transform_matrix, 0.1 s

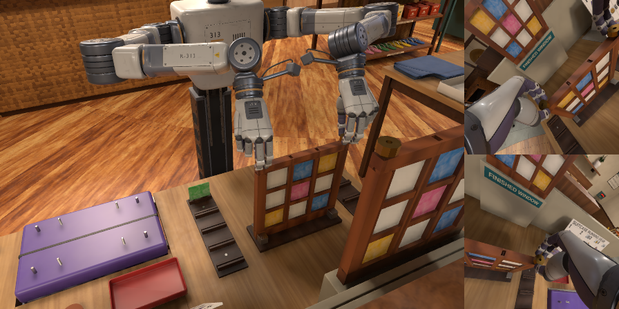R 630 -129 276, 0 1 -100, 96 -27 -1, 15, tips 13 31 124, 25 62 125, 6 60 125, -10 42 56, -22 42 51. L 629 102 275, 0 1 -100, -97 25 0, 16, tips 16 -32 124, 24 -64 125, 6 -61 125, -10 -41 58, -21 -40 53. Base. Camera 1135 -393 719, -74 29 -60, 38 92 -3
right matrix: 0.270 0.963 -0.003 0.630 0.963 -0.270 0.012 -0.129 0.011 -0.006 -1.000 0.276; gripper: 0.015; thumb: 0.013 0.031 0.124; index: 0.025 0.062 0.125; middle: 0.006 0.060 0.125; ring: -0.010 0.042 0.056; little: -0.022 0.042 0.051
left matrix: -0.252 -0.968 0.003 0.629 -0.968 0.252 0.006 0.102 -0.007 -0.002 -1.000 0.275; gripper: 0.016; thumb: 0.016 -0.032 0.124; index: 0.024 -0.064 0.125; middle: 0.006 -0.061 0.125; ring: -0.010 -0.041 0.058; little: -0.021 -0.040 0.053
base: 0.000 0.000 0.000

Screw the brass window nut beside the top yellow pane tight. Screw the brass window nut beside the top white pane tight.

right matrix: 0.703 0.711 -0.002 0.631 0.711 -0.703 0.005 -0.129 0.002 -0.005 -1.000 0.276; gripper: 0.001; thumb: 0.013 0.030 0.124; index: 0.025 0.063 0.125; middle: 0.005 0.060 0.125; ring: -0.010 0.041 0.056; little: -0.021 0.042 0.051
left matrix: -0.251 -0.968 0.004 0.630 -0.968 0.251 0.004 0.101 -0.004 -0.003 -1.000 0.276; gripper: 0.001; thumb: 0.016 -0.057 0.114; index: 0.022 -0.051 0.121; middle: 0.006 -0.049 0.120; ring: -0.011 -0.042 0.057; little: -0.021 -0.041 0.051
